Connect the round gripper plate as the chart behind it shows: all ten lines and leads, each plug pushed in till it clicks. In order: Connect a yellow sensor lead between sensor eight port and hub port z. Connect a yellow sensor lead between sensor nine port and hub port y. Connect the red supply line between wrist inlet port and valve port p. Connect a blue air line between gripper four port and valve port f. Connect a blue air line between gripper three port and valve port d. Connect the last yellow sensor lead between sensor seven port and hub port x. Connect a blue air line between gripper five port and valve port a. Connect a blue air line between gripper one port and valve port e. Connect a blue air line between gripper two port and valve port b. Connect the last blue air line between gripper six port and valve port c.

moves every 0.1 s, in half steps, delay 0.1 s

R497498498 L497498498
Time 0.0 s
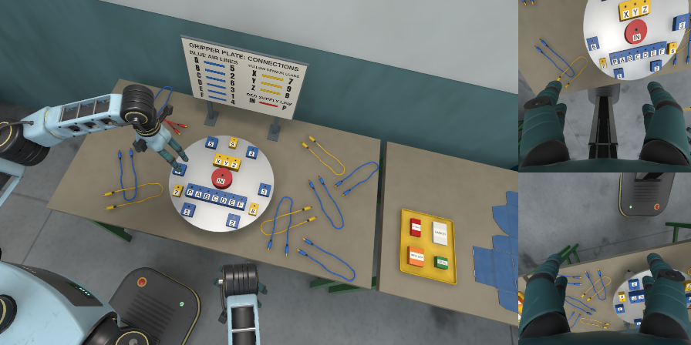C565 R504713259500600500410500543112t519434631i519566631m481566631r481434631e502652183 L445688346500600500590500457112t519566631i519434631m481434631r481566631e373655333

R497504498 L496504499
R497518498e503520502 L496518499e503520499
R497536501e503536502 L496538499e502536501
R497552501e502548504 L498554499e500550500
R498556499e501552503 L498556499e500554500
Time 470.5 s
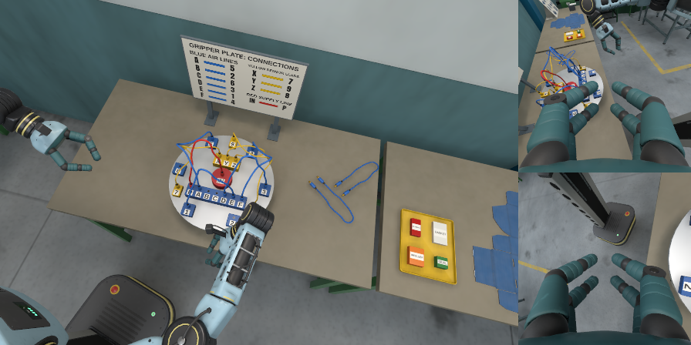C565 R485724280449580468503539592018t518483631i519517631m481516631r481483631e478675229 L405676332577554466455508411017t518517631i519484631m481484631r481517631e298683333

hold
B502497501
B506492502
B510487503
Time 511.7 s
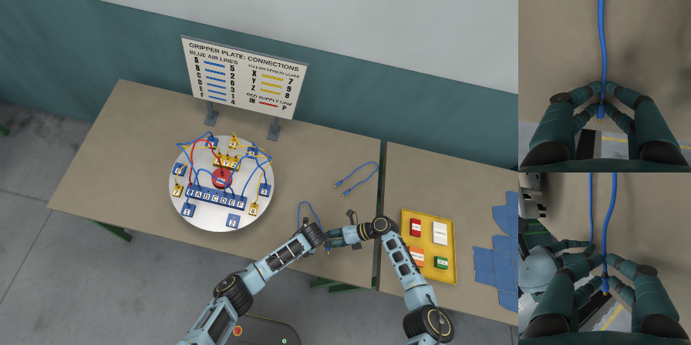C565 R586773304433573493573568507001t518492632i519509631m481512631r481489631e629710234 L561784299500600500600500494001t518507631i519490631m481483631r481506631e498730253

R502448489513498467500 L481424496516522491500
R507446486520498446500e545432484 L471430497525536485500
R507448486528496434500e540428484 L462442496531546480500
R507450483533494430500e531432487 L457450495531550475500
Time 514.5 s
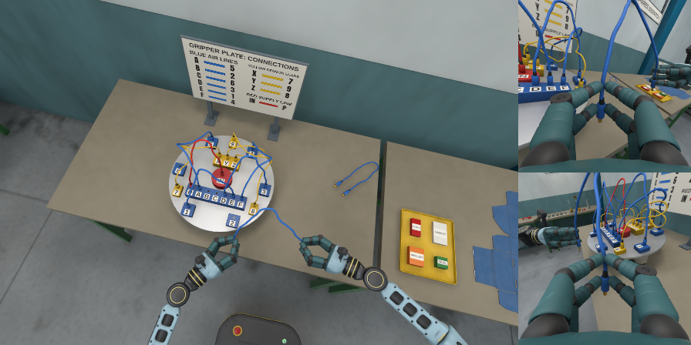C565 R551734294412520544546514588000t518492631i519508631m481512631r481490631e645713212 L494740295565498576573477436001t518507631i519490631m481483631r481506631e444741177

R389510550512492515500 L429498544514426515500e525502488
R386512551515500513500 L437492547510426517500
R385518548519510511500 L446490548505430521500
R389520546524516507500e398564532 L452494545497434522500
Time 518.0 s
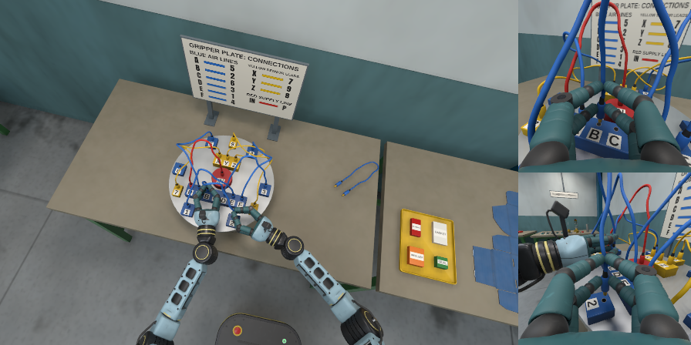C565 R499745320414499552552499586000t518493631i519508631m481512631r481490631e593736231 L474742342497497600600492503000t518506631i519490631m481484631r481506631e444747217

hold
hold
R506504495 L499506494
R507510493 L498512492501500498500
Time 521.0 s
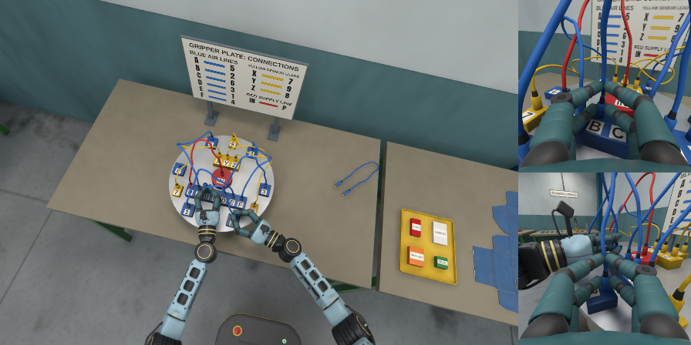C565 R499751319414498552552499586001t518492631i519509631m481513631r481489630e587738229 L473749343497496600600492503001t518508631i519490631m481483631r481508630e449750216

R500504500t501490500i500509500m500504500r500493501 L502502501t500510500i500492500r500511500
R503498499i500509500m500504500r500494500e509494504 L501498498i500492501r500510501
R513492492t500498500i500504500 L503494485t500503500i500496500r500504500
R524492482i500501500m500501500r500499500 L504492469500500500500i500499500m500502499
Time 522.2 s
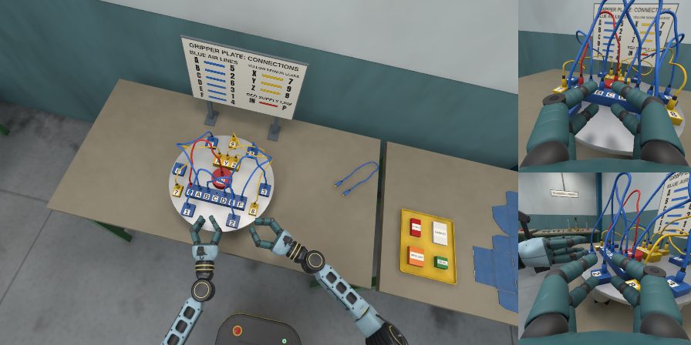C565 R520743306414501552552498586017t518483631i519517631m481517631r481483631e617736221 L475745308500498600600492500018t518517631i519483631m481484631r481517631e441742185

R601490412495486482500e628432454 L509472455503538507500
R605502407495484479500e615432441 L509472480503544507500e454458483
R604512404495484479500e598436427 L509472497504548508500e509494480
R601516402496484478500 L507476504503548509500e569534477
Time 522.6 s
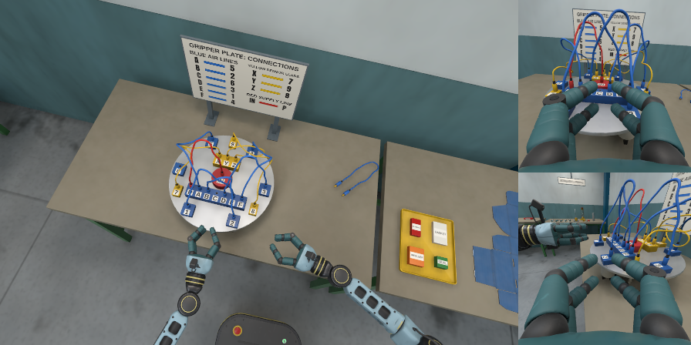C565 R538743290412513545545496589017t518483631i519517631m481517631r481483631e638724211 L477740303525496597597496475017t518517631i519483631m481484631r481517631e433735180

R601520402496484478500 L504482508500548510500m500499500e570546497
R602522403496484478500 L504478508502550508500e531534526
R602526407495486475500 L507466512503552509500e478512553
R601526416494488469500 L505452513503554509500e444494571
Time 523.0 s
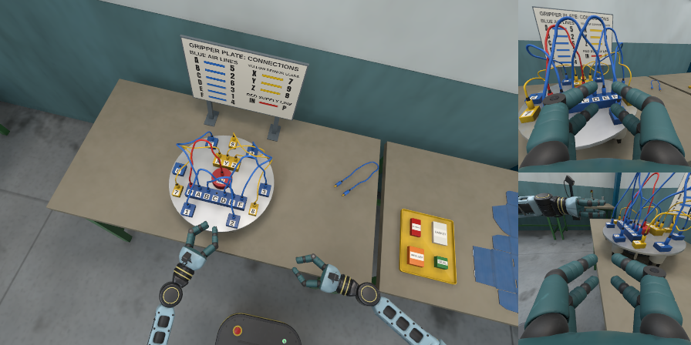C565 R556747273411526538537492593017t518483631i519517631m481517631r481483631e651712195 L479736305553498585585502447017t518517631i519483631m481483631r481517631e440741182

R592522437489496463500 L508428510499554512500
R582516461485506458500 L511406505497552515500
R561508493484514460500 L513396499493544517500
R538502519483518464500 L513396495492532516500
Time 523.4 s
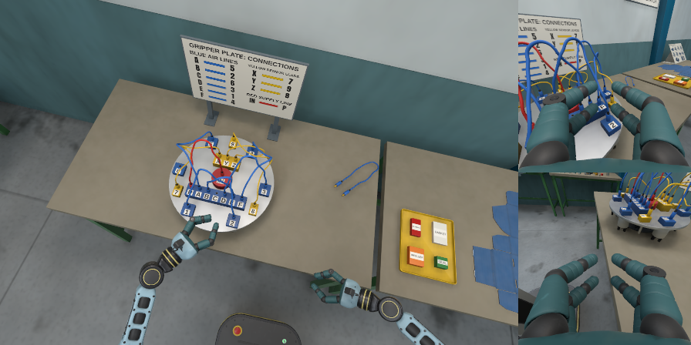C565 R570751265421549536537491593017t518483631i519517631m481517631r481483631e655699186 L481722306576505564564507424017t518517631i519483631m481483631r481517631e425734197

R519496540483522469500 L513398492492524516500
R506492555480526472500 L513398487492518516500
R497488573479532471500 L513388485490514518500e444420554
R490486590476538471500 L513378480489510519500e447410556
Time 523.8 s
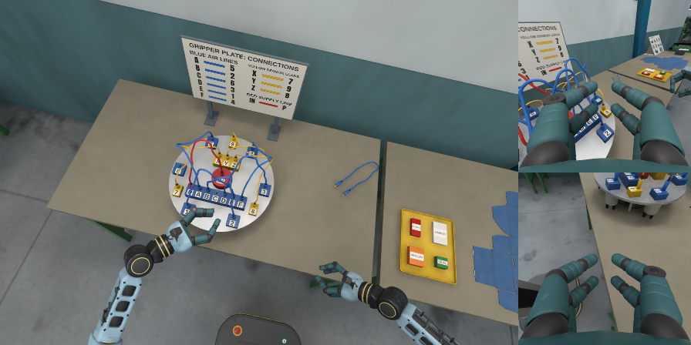C565 R572751274436566539548495588017t518483631i519517631m481517631r481483631e655700194 L483704304583517554553508416017t518517631i519483631m481483631r481517631e414722207

R482482609475542473500 L516368477487508520500e452402559
R475478618474544475500 L516366477487504520500e463398562
R472478609476540479500 L515380479489502517500
R474480589480534484500 L512404479491502513500
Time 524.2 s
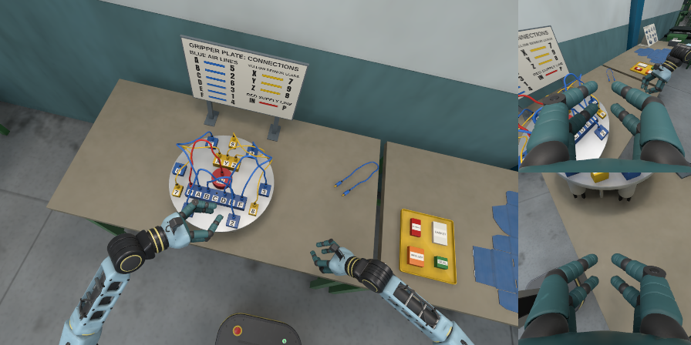C565 R569748294457581540567500574017t518483631i519517631m481517631r481483631e646704216 L486682301581531549549507413017t518517631i519483631m481483631r481517631e407704218

R482488551488522489500 L507440483494500508500
R491492520495510494500
hold
hold
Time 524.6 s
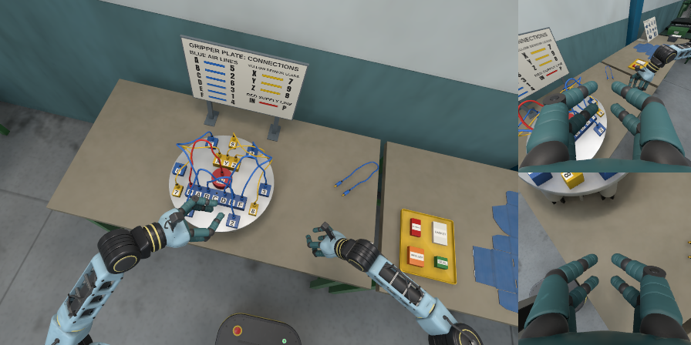C565 R567747300465585539574500567017t518483631i519517631m481517631r481483631e641704225 L486674299580536548549507413017t518517631i519483631m481483631r481517631e406698221

R501500498
hold
hold
R501500498
R501502498
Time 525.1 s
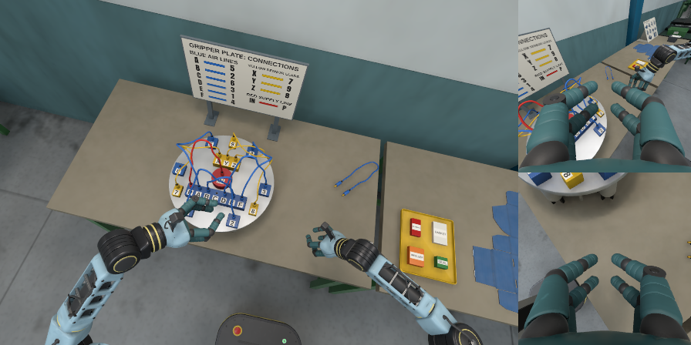C565 R567747301465585539574500568017t518483631i519517631m481517631r481483631e641704225 L486675299580536548549507413017t518517631i519483631m481483631r481517631e406698221

hold
hold
L501498498
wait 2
B502501499
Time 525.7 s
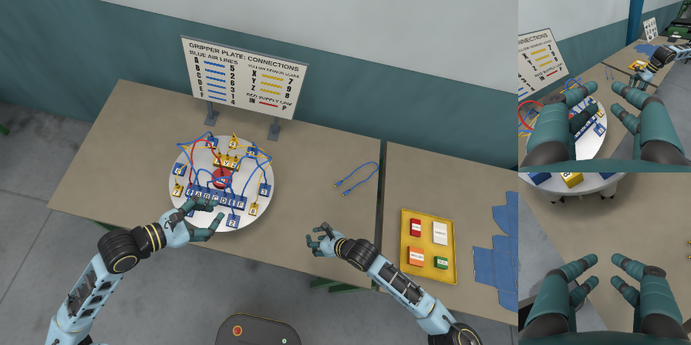C565 R567747301465585539574500568017t518483631i519517631m481517631r481483631e641704225 L486674299580536548549507413017t518517631i519483631m481483631r481517631e406698221

B509502495
B519505490
B528508485
L502504508 B537510481
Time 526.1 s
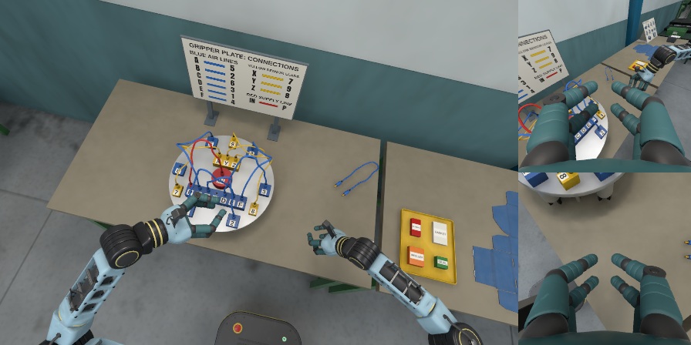C565 R570747305465585540575500566017t518483631i519517631m481517631r481483631e641704229 L489674305581535547547507412017t518517631i519483631m481483631r481517631e407698232

B544511478
B549512475
B553513472
B556514470
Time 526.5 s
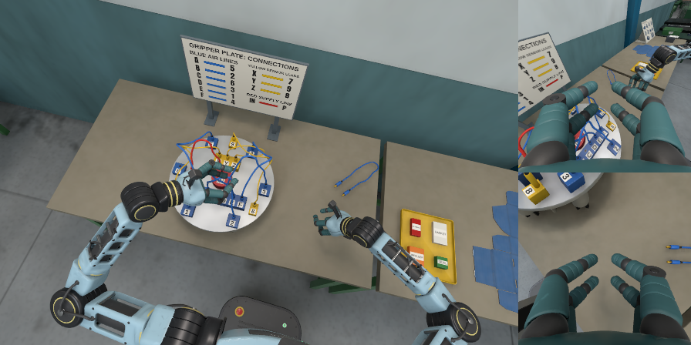C565 R578747323468585542580500560017t518483631i519517631m481517631r481483631e644704242 L497675329584536541541507409017t518517631i519483631m481483631r481517631e410698263

B556514471
B554513472
B551513473
B546512476
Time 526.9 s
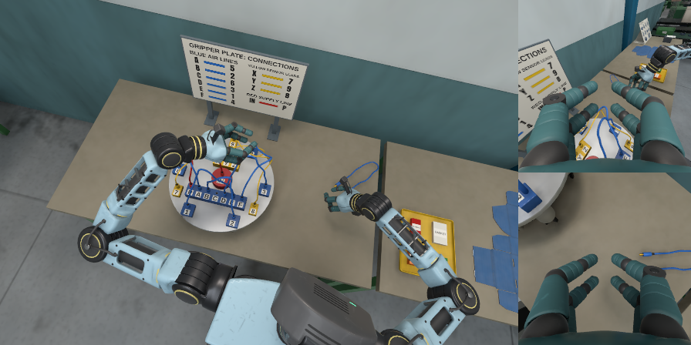C565 R589747343472585544585500553017t518483631i519517631m481517631r481483631e648704256 L510675357587536533533507406017t518517631i519483631m481483631r481517631e417698297

B539510480
B531508484
B523506488
B513503493
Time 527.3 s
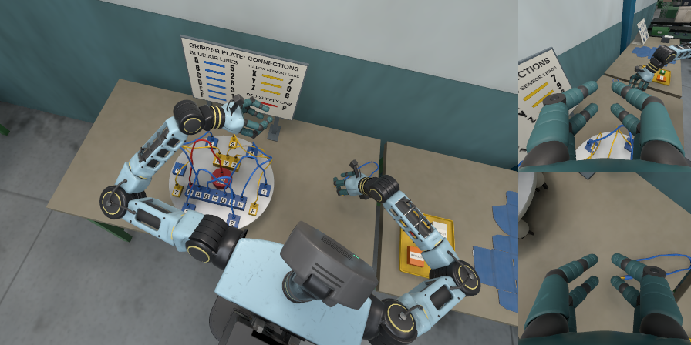C565 R598747356475585546588500548017t518483631i519517631m481517631r481483631e652704265 L519675374589536528527507404017t518517631i519483631m481483631r481517631e423698318

hold
hold
hold
hold
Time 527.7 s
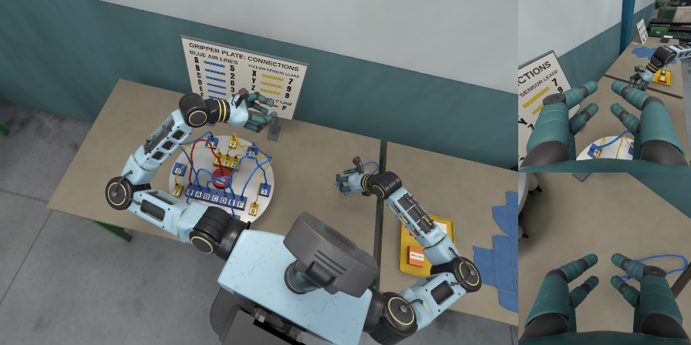C565 R599747356475585546588500547017t518483631i519517631m481517631r481483631e652704265 L520674375589535527526507404017t518517631i519483631m481483631r481517631e424698319

hold
hold
hold
hold
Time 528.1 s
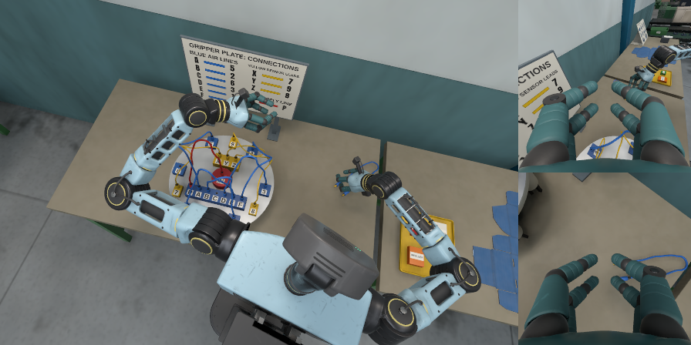C565 R599747357475585546588500547017t518483631i519517631m481517631r481483631e652704265 L521675376589536527526507404017t518517631i519483631m481483631r481517631e424698319

R508508503495516497500t500497500i500503500m500503500r500497500
R518518510487532494500
R528528516478552493500
R535532519474566492500
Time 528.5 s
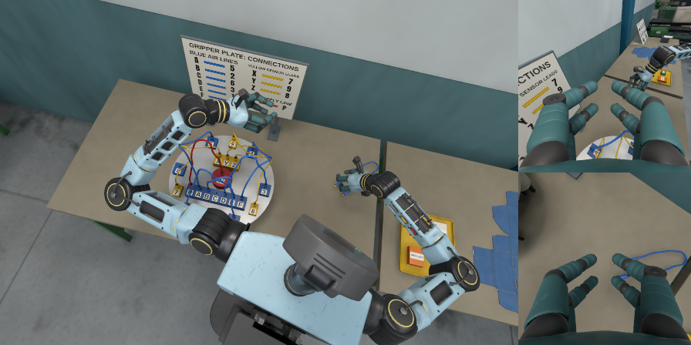C565 R601749358482588545593500537022t518481631i519519631m481519631r481481631e650705269 L521674375589536527526507404017t518517631i519483631m481483631r481517631e424698319

R538532519470576494500
R539530514471580497500
R538528511471580500500e464498553
R539528507472580503500
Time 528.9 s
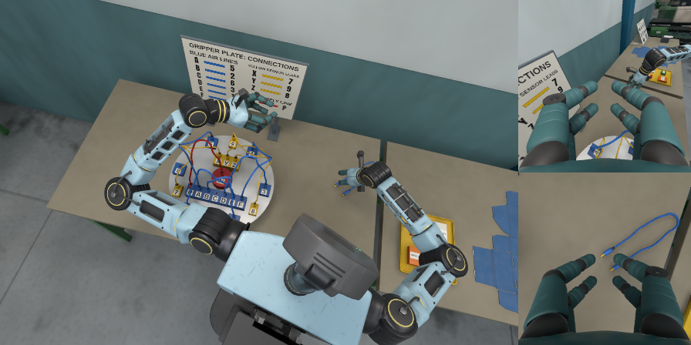C565 R608755361501595531600501493023t518480631i519520631m481519631r481480631e644706278 L521675375589536527526507404017t518517631i519483631m481483631r481517631e424698319

R540526505471580507500
R539526503473580511500
R539530500475580515500
R537536499477578516500
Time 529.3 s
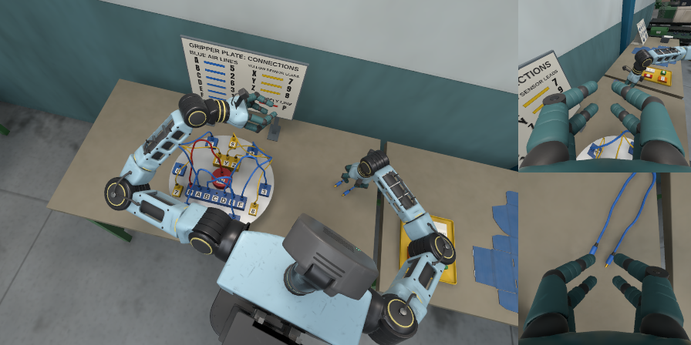C565 R615761362507599512584501446023t518480631i519520631m481519631r481480631e638707284 L521675375589536527526507404017t518517631i519483631m481483631r481517631e424698319

R531550497484562513500
R521564497489542509500
R509558497497522505500
R505544496
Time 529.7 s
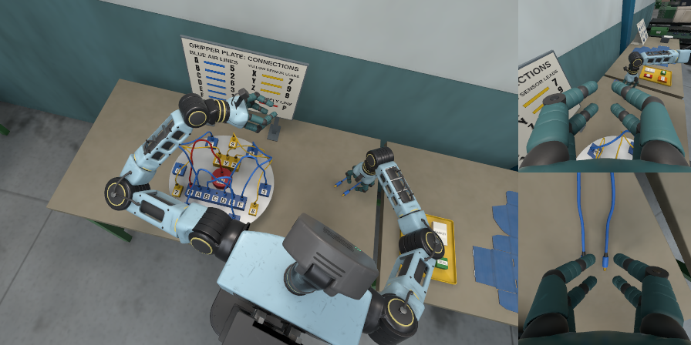C565 R620770362500600500561499420023t518480631i519520631m481520631r481480631e634710287 L521674375589536527526507404017t518517631i519483631m481483631r481517631e424698319

R502524497
hold
hold
hold
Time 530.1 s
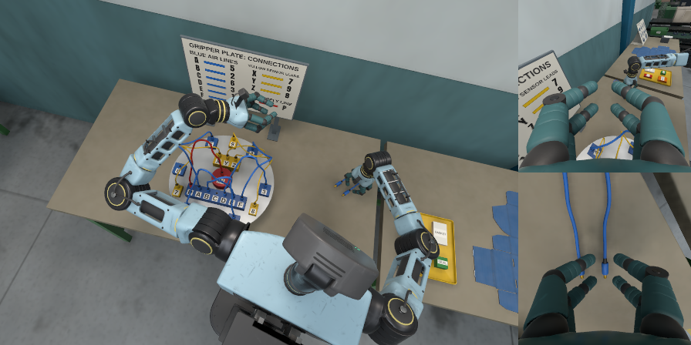C565 R620774362500600500559500419023t518480631i519520631m481520631r481480631e634712286 L521674375589536527526507404017t518517631i519483631m481483631r481517631e424698319

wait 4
R501496496
hold
hold
hold
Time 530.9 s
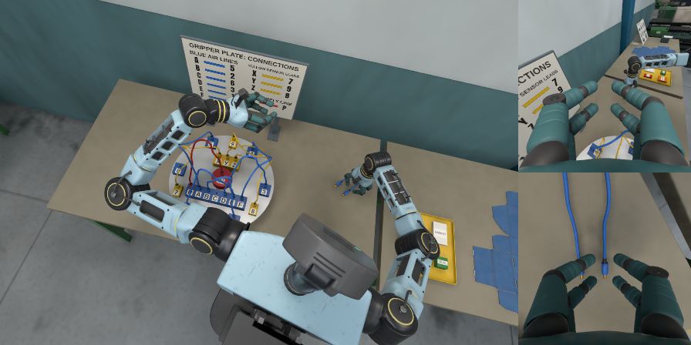C565 R620774362500600500559500419023t518480631i519520631m481520631r481480631e634712286 L521674375589536527526507404017t518517631i519483631m481483631r481517631e424698319

R498518499e493500507
R498538499e487508508
R498554499e482514509
R501558498
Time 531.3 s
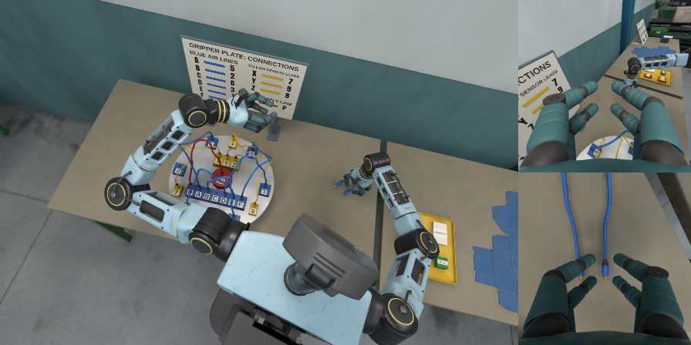C565 R620778362500600500559500419023t518480631i519520631m481520631r481480631e632713287 L521674375589536527526507404017t518517631i519483631m481483631r481517631e424698319

R501548498500500500500
R499536497
R499520497
hold
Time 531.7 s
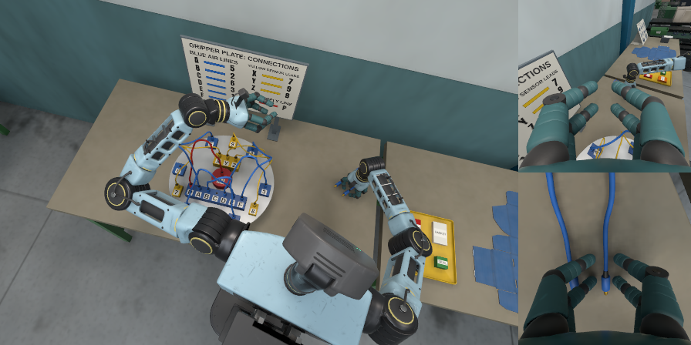C565 R620785362500600500559500419023t518481631i519520631m481520631r481481631e630715288 L520674375589536527526507404017t518517631i519483631m481483631r481517631e424698319

hold
hold
Rt500504501i500496501m500496501r500503501
hold
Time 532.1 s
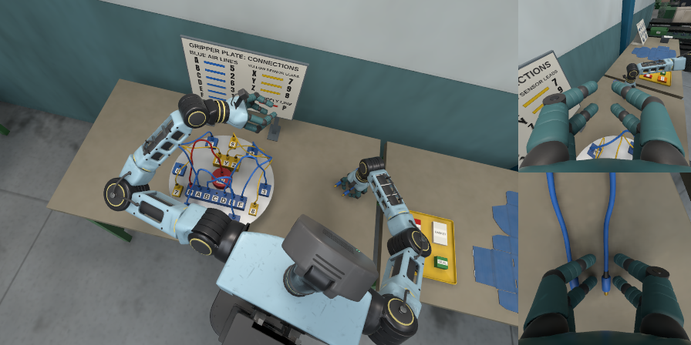C565 R620785362500600500559500419023t518481631i519520631m481520631r481481630e630715288 L520674375589535527526507404017t518517631i519483631m481483631r481517631e424698319

Rr500504500
Rt500506500i500494500m500495500r500505500
Rt500506500i500494500m500494500r500505500
Rt500506499i500494499r500505500
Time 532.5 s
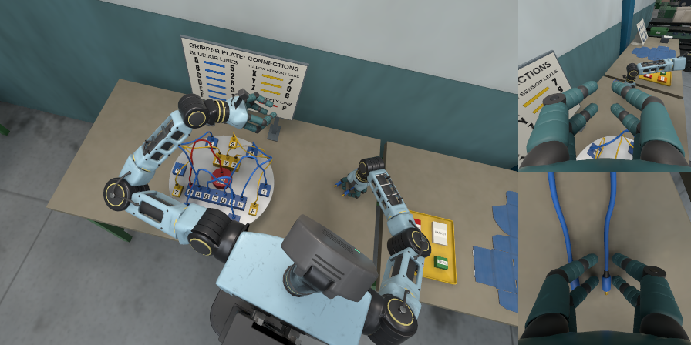C565 R620785362501600500559500419015t518485631i519517632m481518631r481485631e630715288 L520674375589535527526507404017t518517631i519483631m481483631r481517631e424698319

Rt500506500i500494500m500494500r500505500
Rt500505500i500494500m500494500r500505500
Rt500505500i500495500r500499500
Rt500505500i500494500m500499500r500499500
